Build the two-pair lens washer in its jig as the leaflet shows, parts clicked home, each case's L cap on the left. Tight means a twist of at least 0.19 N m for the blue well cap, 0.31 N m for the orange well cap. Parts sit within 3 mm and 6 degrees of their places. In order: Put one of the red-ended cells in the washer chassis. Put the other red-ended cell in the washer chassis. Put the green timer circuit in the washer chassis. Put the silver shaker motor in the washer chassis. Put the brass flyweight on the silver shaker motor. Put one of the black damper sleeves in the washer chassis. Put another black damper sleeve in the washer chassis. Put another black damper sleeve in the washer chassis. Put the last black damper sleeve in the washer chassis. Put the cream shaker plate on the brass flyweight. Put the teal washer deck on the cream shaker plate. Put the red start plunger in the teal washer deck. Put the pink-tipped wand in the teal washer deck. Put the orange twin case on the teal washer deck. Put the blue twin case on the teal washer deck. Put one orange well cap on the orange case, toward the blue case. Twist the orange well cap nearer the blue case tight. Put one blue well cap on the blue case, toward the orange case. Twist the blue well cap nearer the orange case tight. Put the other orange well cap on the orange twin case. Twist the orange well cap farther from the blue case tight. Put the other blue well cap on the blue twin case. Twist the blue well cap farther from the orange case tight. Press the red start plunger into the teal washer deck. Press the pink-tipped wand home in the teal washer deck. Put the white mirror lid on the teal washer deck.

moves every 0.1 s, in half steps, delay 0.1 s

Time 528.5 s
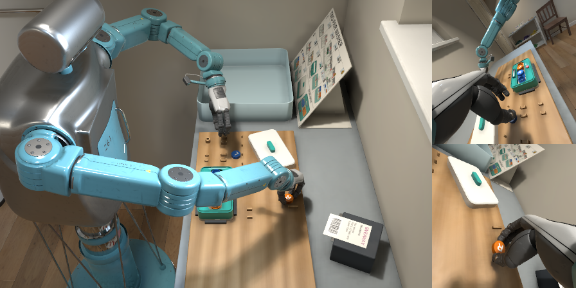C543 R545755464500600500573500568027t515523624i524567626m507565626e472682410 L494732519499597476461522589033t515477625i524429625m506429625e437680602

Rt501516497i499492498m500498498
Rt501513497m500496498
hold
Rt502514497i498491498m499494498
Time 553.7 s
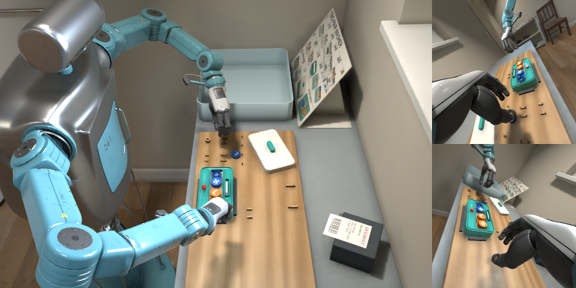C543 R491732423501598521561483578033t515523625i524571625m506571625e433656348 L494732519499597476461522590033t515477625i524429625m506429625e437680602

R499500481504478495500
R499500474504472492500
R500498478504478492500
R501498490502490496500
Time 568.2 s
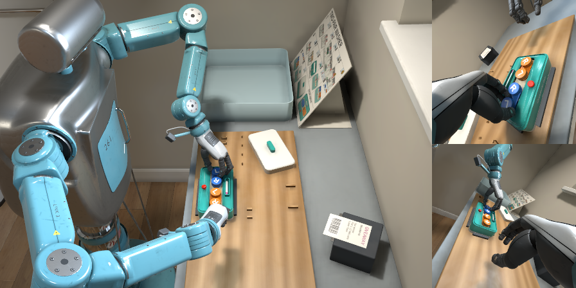C543 R491732419501597525545477586033t515523625i524571625m506571625e428664346 L490744484500600500419500558025t517473624i524434625m506432625e476659562

L503502501498494501500t500502500i500498500m500498500
L502502499500462500500t500502500i500497500m500497500
L500500500500428500500t500502500e514532457
L499502498500410500500m500500499
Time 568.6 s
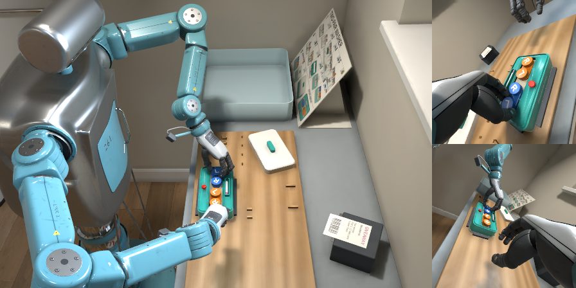C543 R491732419501597525545478586033t515523625i524571625m506571625e429664346 L491745484499600500409500542030t516475624i524431625m506429625e477663558

L501502497500406500500t500502500i500499500m500501500e516540427
L499500498502406499500i500498500
L500500500502412499500
L499500498502444499500
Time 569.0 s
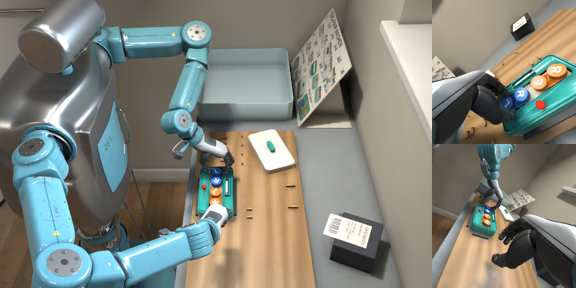C543 R491732419501597525545478586033t515523625i524571625m506571625e429664346 L491745484500600499403499476032t516477624i524430625m506429625e479672544

Lt500501500e501504480
hold
L500500500500500500500t499501500m500499500
L500502500500494500500
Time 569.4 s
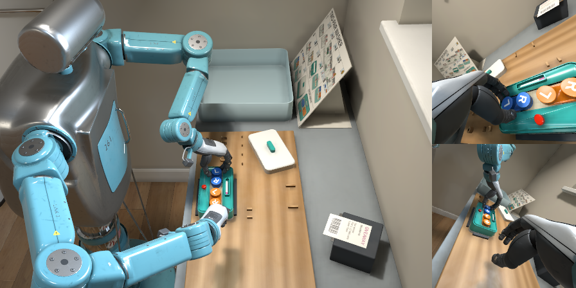C543 R491732419501597525545478586033t515523625i524571625m506571625e428664346 L491744484500600500408500460033t516477624i524429625m506429625e480672541

L502502499500462500500
L502500499500434500500t500497500i500502500m500502500
L500500500500448500500t500495500i500504500m500504500
Le498504487
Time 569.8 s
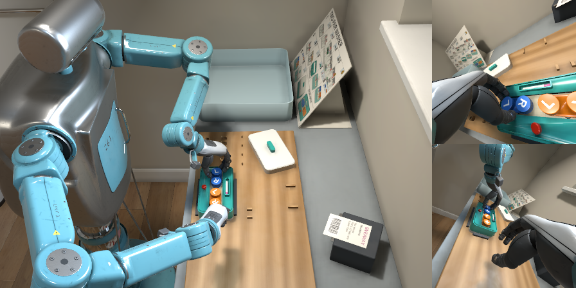C543 R491732418501597525546478586033t515523625i524571625m506571625e429664346 L491745483500600499425500434031t515476624i524430625m506430625e479677536

Lt500496500i500504500m500498500
Lt500501500i500504500
Li500502500
L501500502501506502500t500494499m500502500
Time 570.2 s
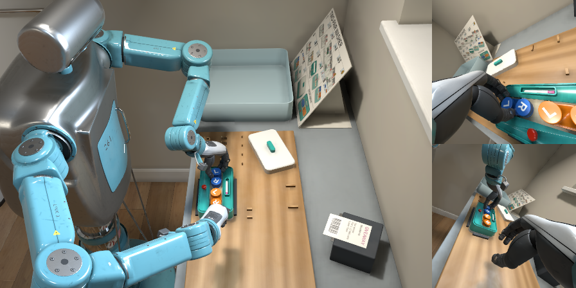C543 R491732418501597525545477586033t515523625i524571625m506571625e429664346 L491745483500600499427500431027t515475624i524433625m507431624e479677535

L501502502501538502500t501488497i499504498m500505499
L498502501500574500500t501483496i499507498m500507499
L498502501499590498500t501487496i499506498e503458558
L498500501500594500500t500490497i499505499m499506498
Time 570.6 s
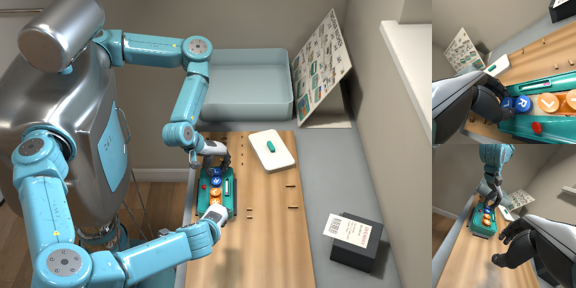C543 R491732419501597525545477586033t515523625i524571625m506571625e429664346 L491745484500600500408500461024t516472624i524434625m507432625e479671543

L501500502498594501500t499489497i499506499m499507498e491458573
L501500502498594501500t499487496m500507497
L498502501500594500500t498487497e483462569
L500500500500586500500t499490498i499505499m500505499
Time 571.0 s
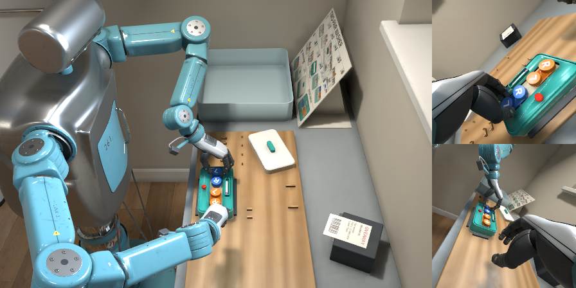C543 R491732419501597525545477586033t515523625i524571625m506571625e428664346 L491745484500600500404500529024t517472624i524434625m506432625e477663558

L501500502498554501500t499497500i500502500m500502500
Lt500501500i500499500m499500500
L501502502500504500500t500501500i500499500m500499500
L500502500500494500500t500502500i500498500m500498500
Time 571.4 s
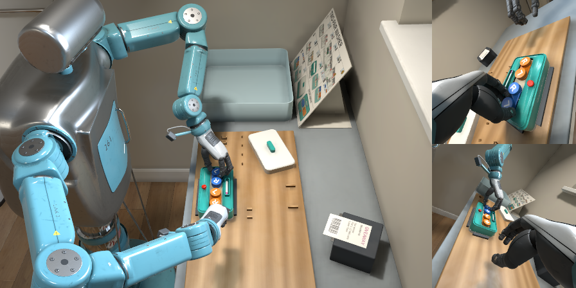C543 R491732419501597525545478586033t515523625i524571625m506571625e428664346 L491745484500600500419500558026t517473624i524433625m506431625e476660562

L500502500500462500500t500503500i500497500m500497500e508516476
L500502500500428500500
L499502498500410500500m500498500e517538436
L502502499500406500500
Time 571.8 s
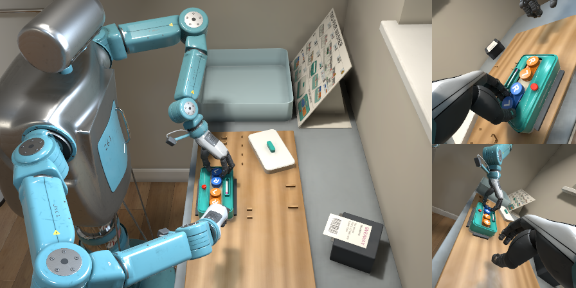C543 R491732419501597525545478586033t515523625i524571625m506571625e429664346 L491745484499600499404500527031t517476624i524431625m506428625e478665554

L502502499502406499500m500499500e512542425
L500502500503406501500
L500502500503406501500e501542432
L500502500502412499500m500501500
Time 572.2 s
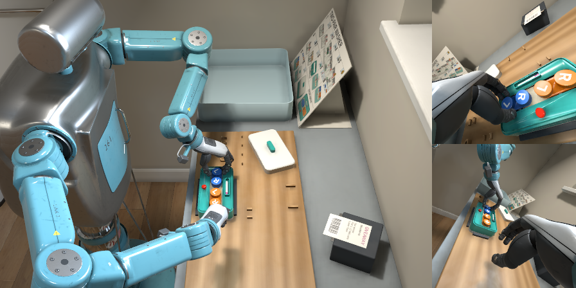C543 R491732418501597525545478586033t515523625i524571625m506571625e428664346 L491745484499600499409499459032t517476624i524431625m506427625e479674540

L498504501502444499500i499498500m500502500
hold
L498502504501496502500m499500500
hold
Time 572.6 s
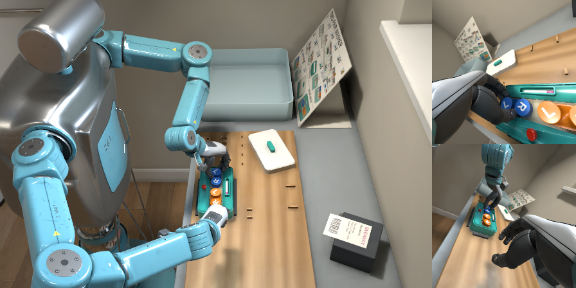C543 R491732418501597525545478586033t515523625i524571625m506571625e429664346 L491745483500600500427500432031t517476624i523430625m506430625e479678535

hold
L496502505t498500500i501498500
L496502508t498498500i501501500m500499500
Lt498496500i501503500
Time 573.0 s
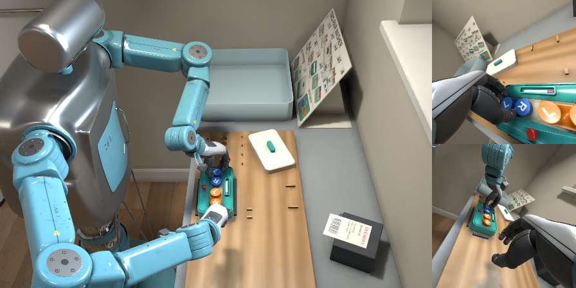C543 R491732418501597525545477586033t515523625i524571625m506571625e429664346 L491745483500600500427500432031t516476624i524430625m507430624e479678536

Lt499496500m500498501
Lt500496500i500504500
Lt500501500i500504500
Li499505500
Li499505500
Li499506500
Lt500499500i500502500m499500501
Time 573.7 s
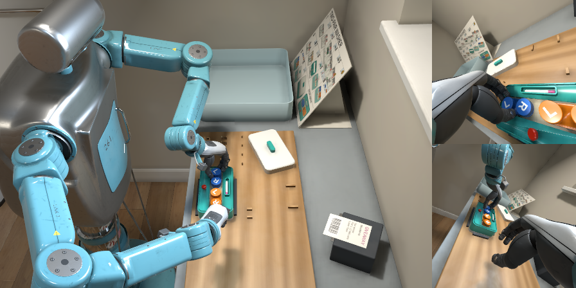C543 R491732418501597525545477586033t515523625i524571625m506571625e429664346 L491744484500600500427500431028t515475624i524434626m507431625e479678536

Lt501486497i499507498m499505499
Lt502473491i498513495m499511496
L497504502t503465486i497517494m499515494
L497504502498508501500i497517494
L498504501498544501500i497518494m499515495e504476528
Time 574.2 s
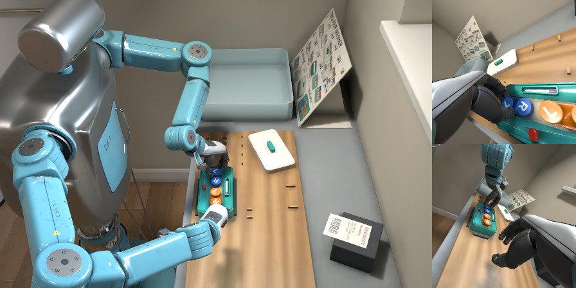C543 R491732418501597525545478586033t515523625i524571625m506571625e429664346 L490745484500600500427500432023t516472624i524434625m507433624e479678536

L499504503500580500500
L497502502500580500500m499515494
L497502502501564502500e498472544
L498502501501554502500
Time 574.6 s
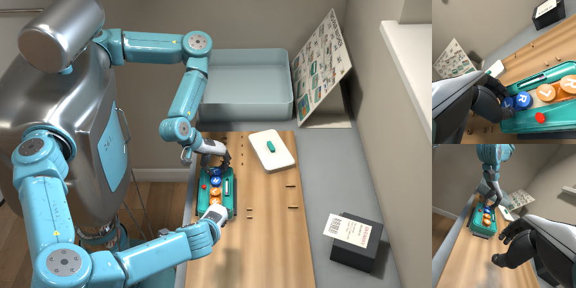C543 R491732419501597525545478586033t515523625i524571625m506571625e429664346 L490745484500600500404500473022t516471624i524434625m506434625e479671545

L498502501498550501500
L499502503498548501500e494478542
L499502503500550500500
L498502501500550500500
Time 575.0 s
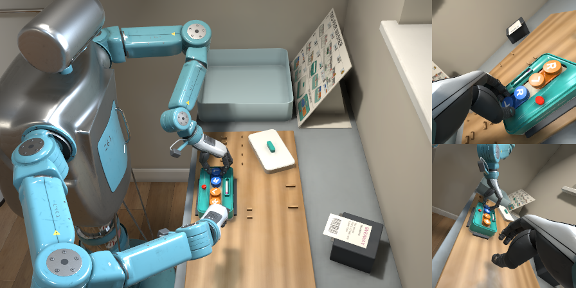C543 R491732419501597525545478586033t515523625i524571625m506571625e429664346 L490745484500600499400500509022t517471624i524434625m505434625e478666554

L498502501500550500500t500468487e491476537
L498502501500548500500
L498502501500548500500
L498502501500550500500
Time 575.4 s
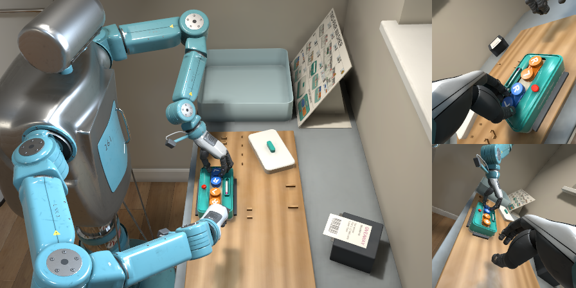C543 R491732419501597525545477586033t515523625i524571625m506571625e428664346 L490745484500600500410500543022t518471624i524434625m505434624e476662561

L498502501500546500500t497469487i497519493
L500502500500530500500
hold
hold
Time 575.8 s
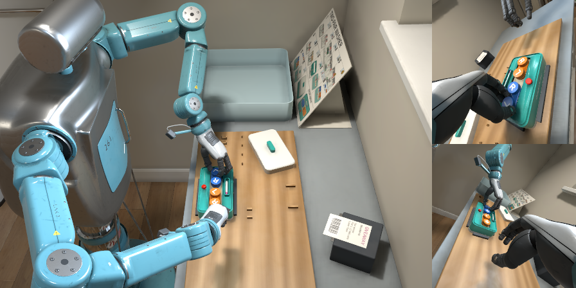C543 R491732419501597525545478586033t515523625i524571625m506571625e428664346 L490745484500600500424500565022t519471624i523434625m505434624e475659564

hold
Lt495469487
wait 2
L498502501500484500500e503506491
L498502501500470500500t496476492i499514496m501511496
L498502501501478502500t498492498i500505499m500504499
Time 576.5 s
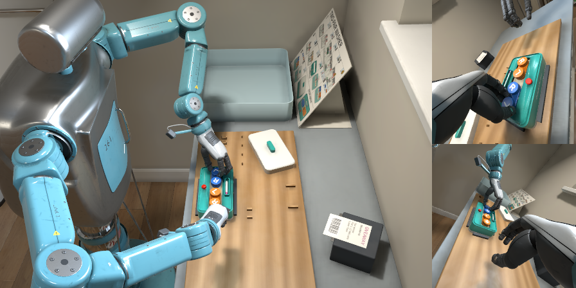C543 R491732419501597525545478586033t515523625i524571625m506571625e428664346 L490745484500600500419500558022t517471624i523434625m505433624e475661562

Lt502500500i499500500m499500500
L498500501500498500500t502501500i499499500m500499500
Lt502502500i499498500m500499500
L500502500t501502500m500498500
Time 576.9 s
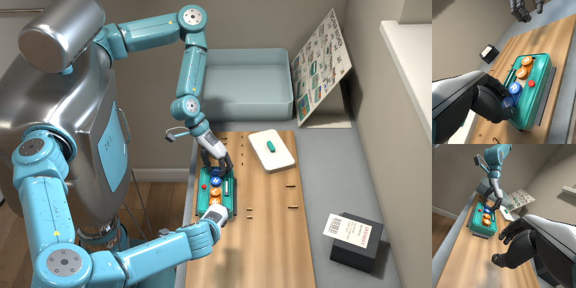C543 R491732419501597525545478586033t515523625i524571625m506571625e429664346 L490745485500600500415500553026t518473624i523432626m505431625e476661562

Lt501503500i499498500m500497500
Lt501503499i499498499
Lt501504499
Lt500503500m500498500
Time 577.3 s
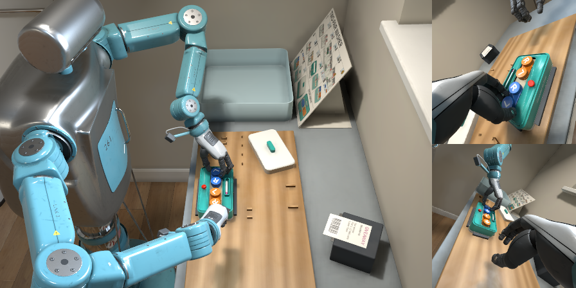C543 R491732419501597525545478586033t515523625i524571625m506571625e429664346 L490745485500600500415500553031t519475624i522429625m505429625e476661562

Lt500501500i501500500
L500498500t500499501m500498500
L499484496500506500500t496500501m502499501
L495472489500518500500t496499500m502500500
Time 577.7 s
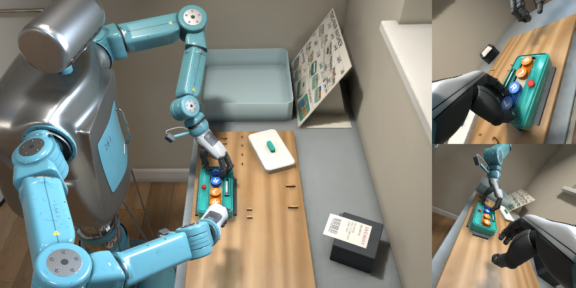C543 R491732419501597525545478586033t515523625i524571625m506571625e429664346 L490743484500600500416500554033t518477624i523429625m505428625e476660562

L483478471500544500500t497495499i500503500m501504500e501464490
L473492453500570500500t499496500i501504500m500504500e505460475
L472500447500580500500m500504500e508456454
L471502450498576501500t500498501i500503501m500504501e508446440
